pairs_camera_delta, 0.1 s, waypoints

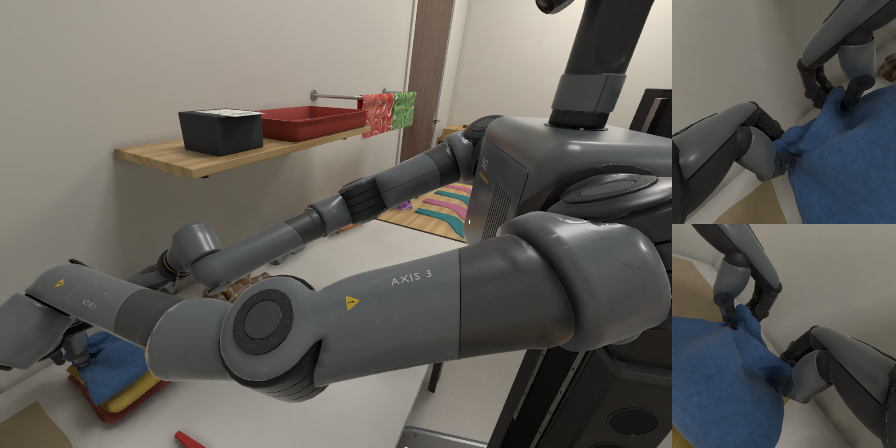R -404 195 632, -20 89 42, -98 -21 0, 14, tips 18 34 123, 25 64 126, 6 65 126, -14 62 123. L -461 236 543, -8 81 58, 70 46 -55, 11, tips 17 -32 123, 24 -58 126, 6 -60 126, -14 -61 123. Base. Camera 1317, 2 -90 -43

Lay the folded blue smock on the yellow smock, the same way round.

R: position x=-2 y=+0 z=+1 rotation rx=+0.0 ry=-0.2 rz=+0.2 grip=+37 thumb thumb_x=-1 thumb_y=-23 thumb_z=+0 index index_x=+2 index_y=+19 index_z=-1 middle middle_x=+0 middle_y=+19 middle_z=-1 ring ring_x=-1 ring_y=+17 ring_z=-1 | L: position x=-2 y=+0 z=+1 rotation rx=+0.0 ry=-0.2 rz=+0.5 grip=+38 thumb thumb_x=+0 thumb_y=+22 thumb_z=+1 index index_x=+2 index_y=-24 index_z=-2 middle middle_x=+0 middle_y=-23 middle_z=-1 ring ring_x=-2 ring_y=-22 ring_z=-2 | base forward=+0 left=+0 turn_left=+0.0
